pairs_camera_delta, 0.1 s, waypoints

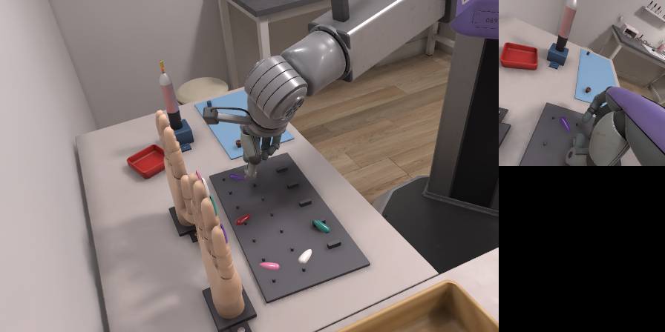R -1 5 782, -8 85 53, -6 -53 84, 6, tips 17 29 104, 18 64 104, 6 36 87, -9 32 78, -19 33 70. Base. Camera 1312, -11 -78 -61

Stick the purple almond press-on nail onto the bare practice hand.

position x=-3 y=-1 z=+7 rotation rx=+1.3 ry=+6.1 rz=+9.0 grip=-2 thumb thumb_x=+0 thumb_y=+1 thumb_z=-1 index index_x=+0 index_y=-2 index_z=+0 middle middle_x=+0 middle_y=+0 middle_z=-1 ring ring_x=+0 ring_y=-1 ring_z=-2 little little_x=+0 little_y=+0 little_z=+0 | base forward=+0 left=+0 turn_left=+0.0
